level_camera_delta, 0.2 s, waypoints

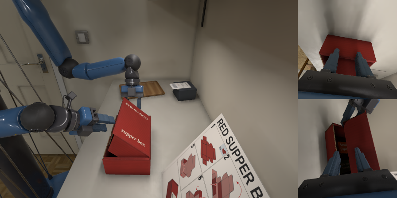R -155 384 468, 62 56 55, 68 -73 -2, 40. L -75 430 603, 0 90 -44, 100 -1 -3, 43. Base. Camera 518, 0 51 86, 100 1 0

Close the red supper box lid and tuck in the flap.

R497512500500500517500 L499509500502499500501 B500500500
